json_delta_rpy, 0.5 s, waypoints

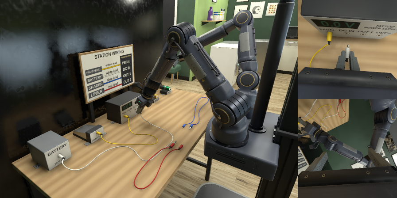R 396 -72 1167, -16 94 -31, -93 -4 36, 110. L 567 131 894, 46 -1 -89, -2 -100 0, 10. Base. Camera -54 914 1398, 53 -75 -39, -82 -57 -1

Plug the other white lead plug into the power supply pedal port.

{"right": {"position": {"x": -0.1, "y": 0.2, "z": 0.1}}, "left": {"position": {"x": 19.3, "y": 4.7, "z": -18.6}, "rotation": {"roll": 0.0, "pitch": 0.0, "yaw": 1.7}, "grip": 0.00}}
